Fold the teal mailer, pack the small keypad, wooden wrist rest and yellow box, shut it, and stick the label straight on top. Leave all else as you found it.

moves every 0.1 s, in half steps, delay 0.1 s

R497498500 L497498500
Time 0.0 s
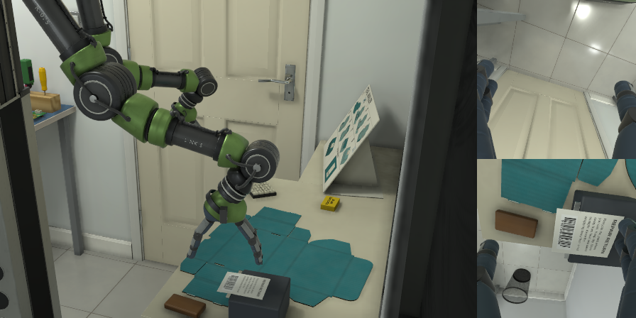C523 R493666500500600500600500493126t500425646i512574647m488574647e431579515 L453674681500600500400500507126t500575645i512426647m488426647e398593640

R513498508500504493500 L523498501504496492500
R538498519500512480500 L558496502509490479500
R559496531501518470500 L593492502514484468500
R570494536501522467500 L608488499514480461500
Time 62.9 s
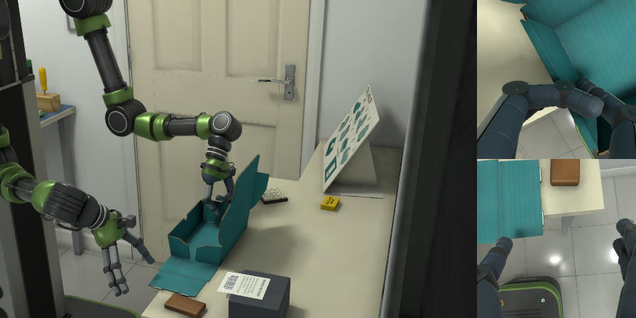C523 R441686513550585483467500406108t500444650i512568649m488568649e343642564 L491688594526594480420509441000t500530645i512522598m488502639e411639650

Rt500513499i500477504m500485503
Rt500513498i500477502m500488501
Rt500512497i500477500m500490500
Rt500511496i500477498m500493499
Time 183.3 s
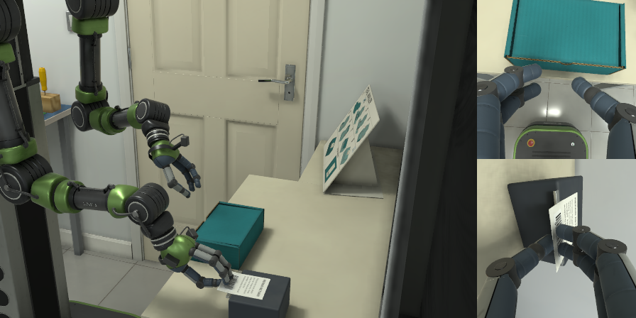C523 R492680497587542474540409488000t500492646i512508647m488508647e371642543 L466666579558579480468500405033t500526645i512476647m488476646e380641666

R485460506i500491496
R479444508
R477428506t500509495m500489495
R477416506
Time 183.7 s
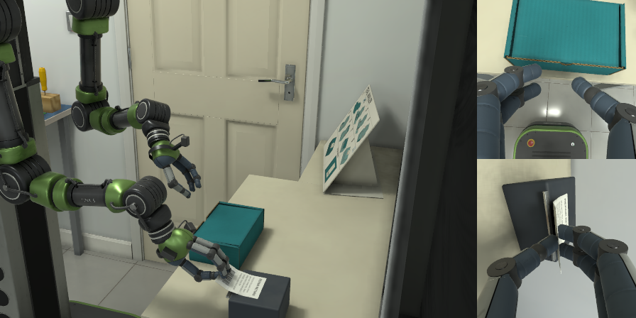C523 R490675497587542474541409488000t500495644i512508646m488507647e370642544 L467666579558579480468500405033t500526645i512476647m488476646e380641666

R482424506
R490452503
hold
R498494501
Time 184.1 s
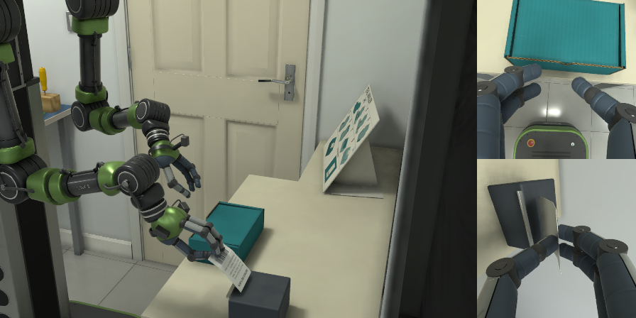C523 R487663498587542474541409488000t500495644i512508646m488507646e369642544 L466666579558579480468500405033t500526645i512476647m488476646e380641666

hold
hold
R496492542499500496500 L537496503499502516500
R493484583499502491500 L577492504495506531500
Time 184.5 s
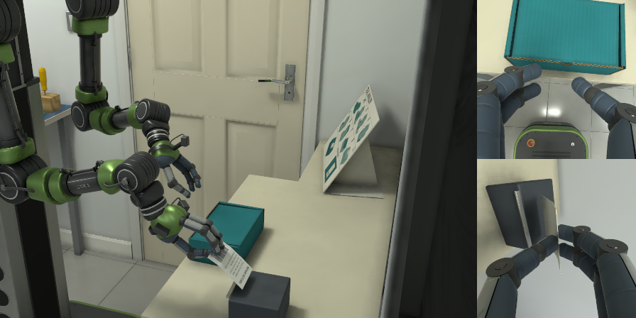C523 R487662498587542474541409488000t500495644i512508646m488507646e369642544 L466666579558579480468500405033t500526645i512476647m488476646e380641666

R494484618499502491500t500509496i500490495 L609490508493508542500
R495490627498502494500 L619490511491508546500
R496496628499502496500 L618492514492508547500
R493500628499502496500 L615492516494508546500
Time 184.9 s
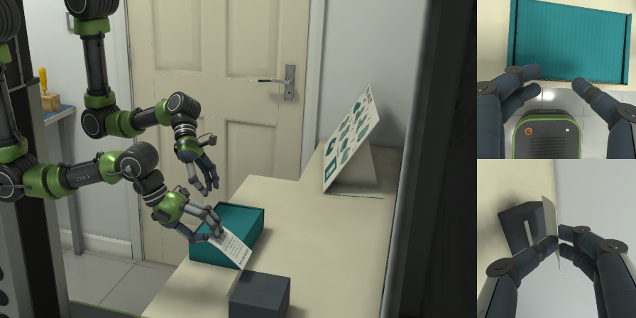C523 R486660514588539473537408489000t500495644i512507646m488507646e362643547 L481665580540588475465490407033t500526645i512476647m488476646e394643652

R491502627499502496500 L609490515494510546500
R491506627498502497500 L602488515493510545500
R491508627498502497500 L594488511491508546500
R492512626499500496500 L580488509492506543500
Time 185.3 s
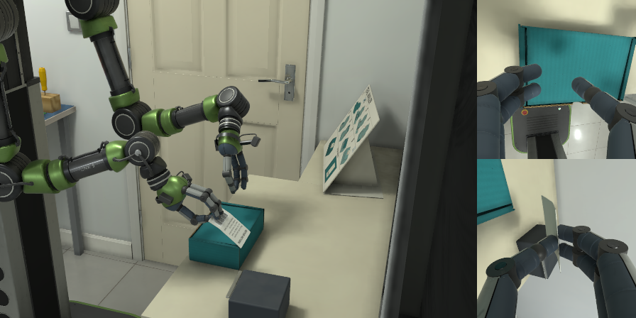C523 R485661536588536471535407489000t500495644i512507646m488507646e358643548 L500664582512595470465476409033t500526645i512476647m488476646e421638643

R492516626499500496500 L553490506495504531500
R495518620
R496514584500500497500 L506496501
R496506542
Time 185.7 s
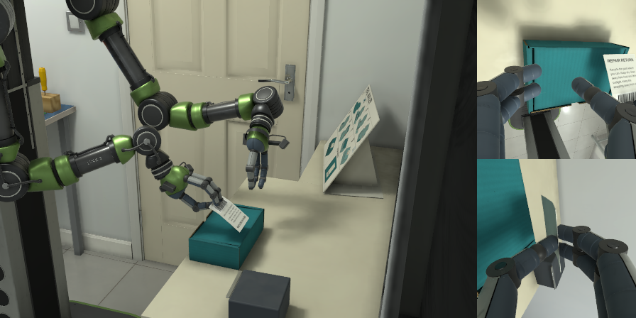C523 R485664558589534470533406489000t500495644i512507646m488507646e359643548 L511663583492594466468466412033t500526645i512476647m488476646e438630641

hold
hold
hold
hold
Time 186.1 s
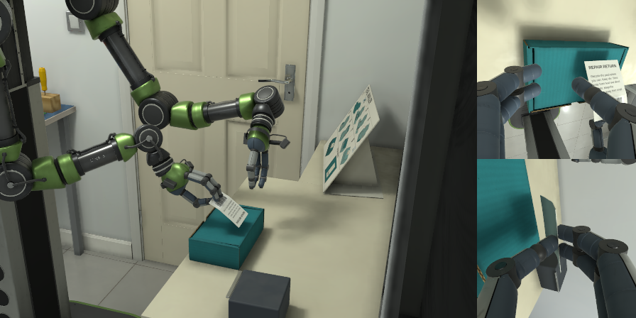C523 R484664563589534470532406489000t500495644i512507646m488507646e360643549 L511662583492594467468466412033t500526645i512476647m488476646e439630641

hold
R498506501 L482500461
R498514501 L467504423
R498520501 L456506391
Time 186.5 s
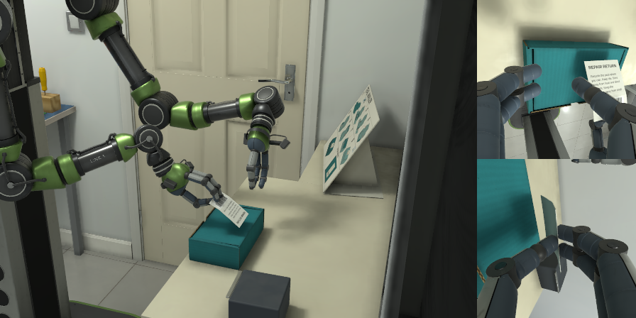C523 R485665563589534470532406489000t500495644i512507646m488507646e360643549 L511663582492594467468466412033t500526645i512476647m488476646e438630640

R499518498 L453506383
R499512498 L452504382
L455504389
L467502423
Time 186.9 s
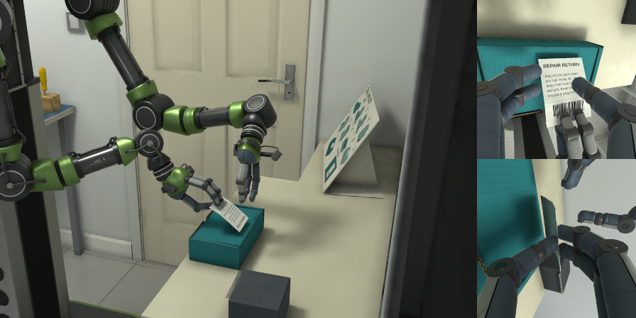C523 R485668563589534470532406489000t500495644i512507646m488507646e360643548 L503664563492594467468466411033t500526645i512476647m488476646e436630633

L482500461
hold
Rt500508497m500489495
hold
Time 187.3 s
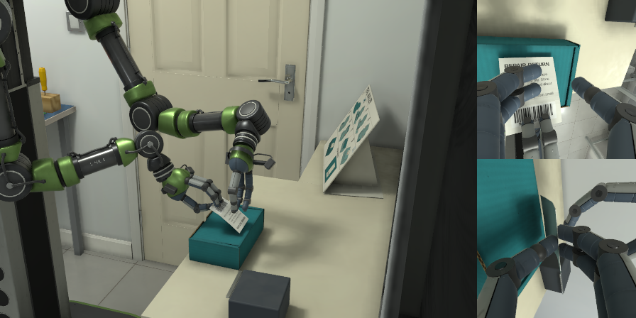C523 R485668563589534470532406489000t500495644i512507646m488507646e360643548 L499664553492594467468466411033t500526645i512476647m488476646e435629629

hold
R501502502500502500500
R504504502500504500500
R504512502501504504500
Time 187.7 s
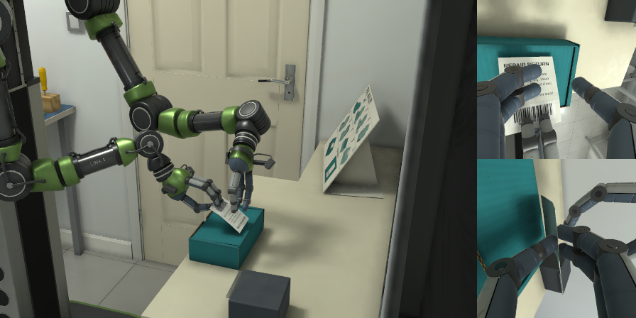C523 R485668563589534470532406489000t500494644i512507646m488506646e360643548 L499664553492594467468466411033t500526645i512476647m488476646e435629630

R501518502504502512500
R498522501509500523500
R494520502512500533500
R494518502514500539500
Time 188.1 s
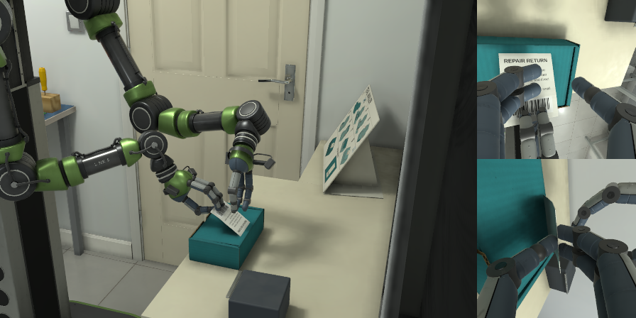C523 R485671563586540469538408487000t500494645i512507646m488506646e363643549 L499664553492594467468466411033t500526645i512476647m488476646e435629630

R494516502516500543500 L497502500
R495514504516500543500 L494518502
R497512502516500543500 L490536503
R498510501516500543500 L486550505
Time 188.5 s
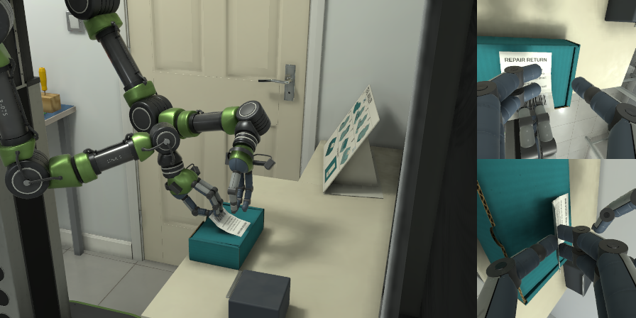C523 R484675564574562473558421479000t500494645i512507646m488506646e371642552 L499665553492594467468466411033t500526645i512476647m488476646e434629630

R502508499515500541500 L486552505
R502504499509500530500 L488546504
L492538503
L494530502
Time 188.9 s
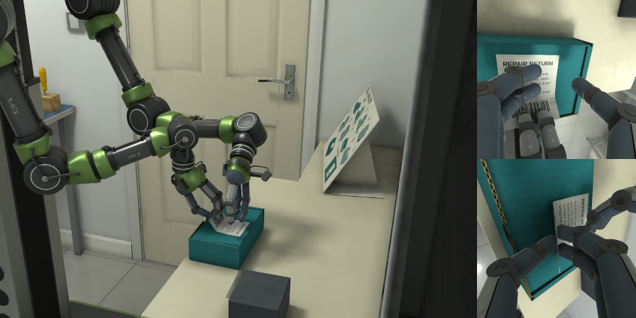C523 R484677564558579480575439473000t500494645i512507646m488506646e382640553 L497674554492594467468466411033t500526645i512476647m488476646e432631631

R496498501 L494524502
L496514501
hold
Lm500499501
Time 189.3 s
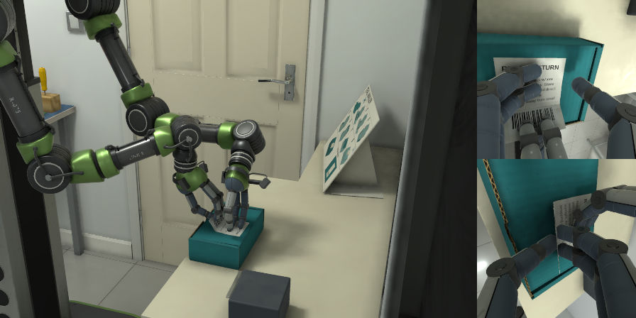C523 R484677564556581480576441473000t500494645i512507646m488506646e383640553 L496678554492594467468466412033t500526645i512476647m488476646e431631631

hold
hold
Rt500504498i500495498m500494497 Li500499500m500498501
Rt500501500i500499500m500499500
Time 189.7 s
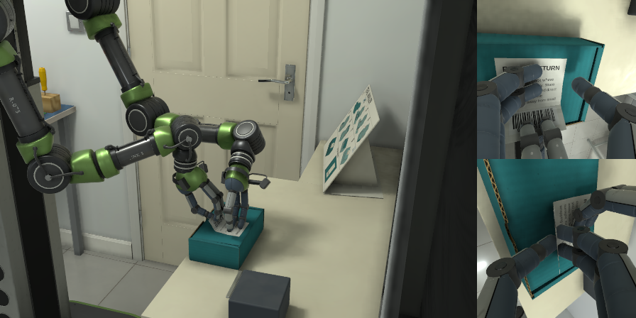C523 R484677564556581480576441473000t500494645i512507646m488506646e383640553 L497678554492594467468466411032t500526645i512476646m488477646e431631631

Rt500498500i500502500m500502500 Li500498500m500497501
Rt500497500i500503500m500503500
Rt500496500i500504500m500504500 Li500498501m500497502
Rt500491500i500508500m500508500
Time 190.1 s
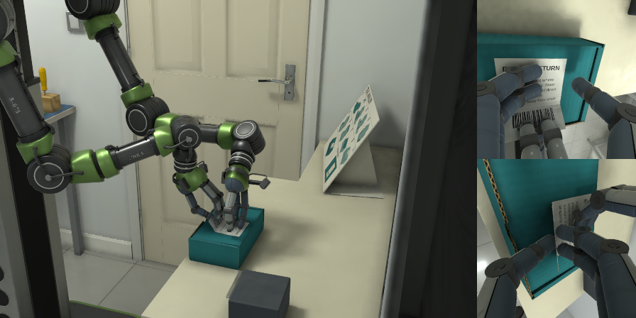C523 R484677564556581480576441473000t500492645i512508646m488508646e383640553 L497678554492594467468466411032t500526645i512476646m488477646e431631631

Rt500491500i500506500m500507500 Lm500497502
Rt500492500 Lm500496501
Rt500494499
Ri500501500
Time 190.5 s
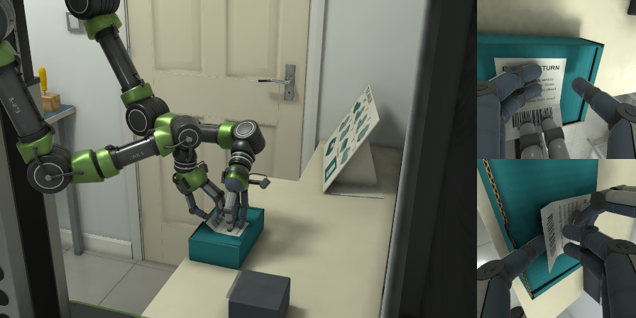C523 R484677564556581480576441473016t500482645i512515646m488515646e384640553 L497678554492594467468466411032t500526645i512476647m488477647e431631631

R494498502t500498500m500501500
R488496504t500500501
R482494506t500501500 Lm500495501
R477494506t500502500
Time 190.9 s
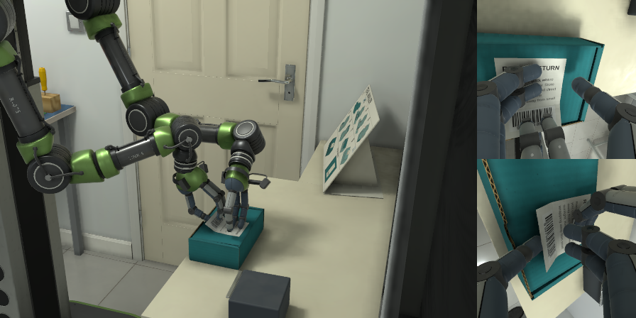C523 R484677564556580480576441473020t500479646i512516646m488516647e383640553 L497678554492594467468466411033t500526645i512476647m488476646e431631631

R473492507502500499500
R464492511t500502500 Li500497501
R456488514502500496500
R448488517501500494500t500502499
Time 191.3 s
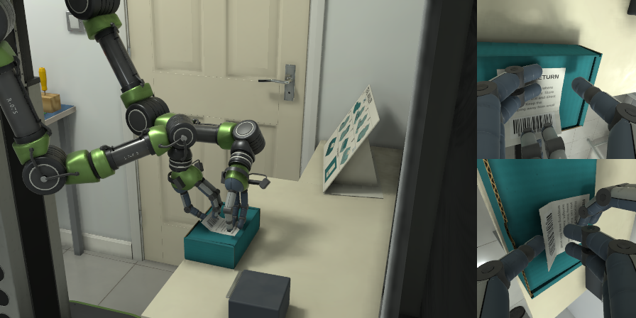C523 R480677565556580480575440473019t500480646i512516646m488517647e380640553 L496678554492594467468466411033t500526645i512476646m488476646e431631631

R454488515501500494500t500502499 Lm500495502
hold
R488496504502500499500
Lm500495501
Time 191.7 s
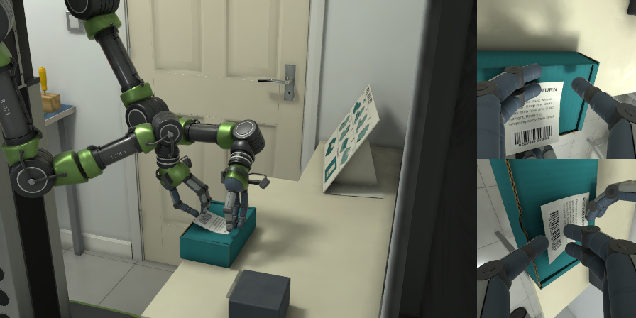C523 R473675567558579481574438472017t500483645i512516646m488517647e373642552 L496678554492594467468466411033t500526645i512476647m488476647e431631631

hold
Li500497500
R492500503 Lm500494502
R465508513496500495500
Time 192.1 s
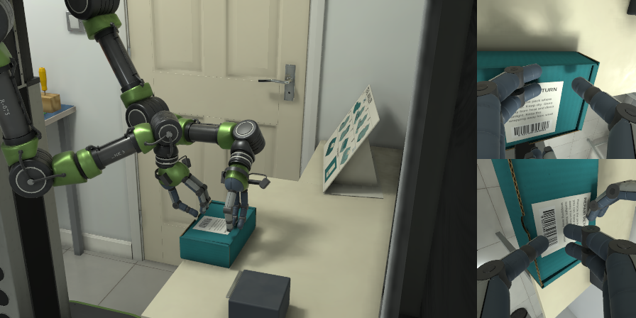C523 R473675567559579481574439472016t500483645i512516646m488517647e373642552 L496678554492594467468466411033t500526645i512476647m488476646e431631631

R436518524493498490500
R424538528491498484500
R433554526490498480500
R460570516490498475500 L500500500
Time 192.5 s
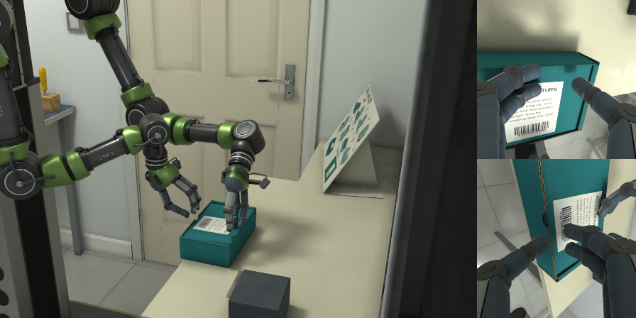C523 R465678570562575479571434474016t500483645i512516646m488517647e363643550 L496678554492594467468466411033t500526645i512475646m488476647e431631631

R487576507490500475500 L500496500
R513558498493500483500 L501494502i500499501
R529534492 Li500501500m500494501
R535512490 Li500502500
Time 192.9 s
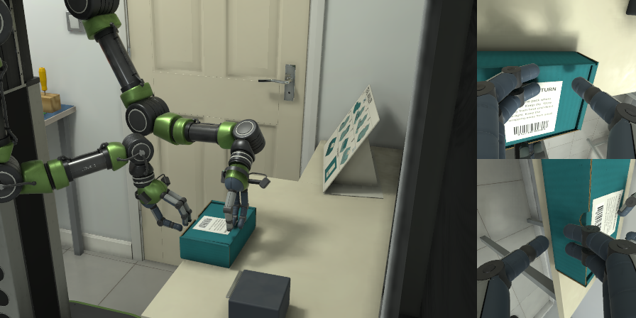C523 R461689572571565475562424479016t500483645i512516646m488517647e354643546 L496678553492594467468466411035t500526645i512473647m488474647e432631631

R536502489 Lm500497500
R536498489
R533498488i500501501 Lm500500499
R523498491 L497500500m500501500
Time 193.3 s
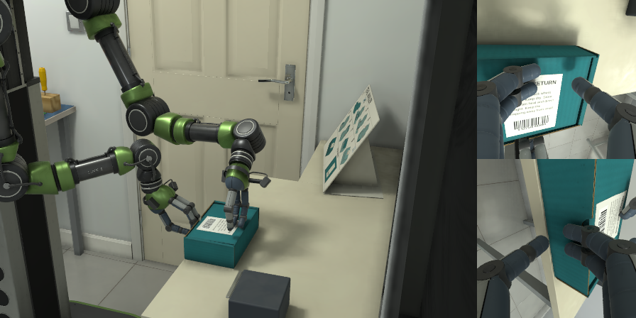C523 R468691570572564475561424479016t500483645i512516646m488516646e358643548 L497677554492594467468466411036t500526645i512475647m488471648e432631631

Ri500502501 Lm500503499
Lm500504500
hold
Lm500502500
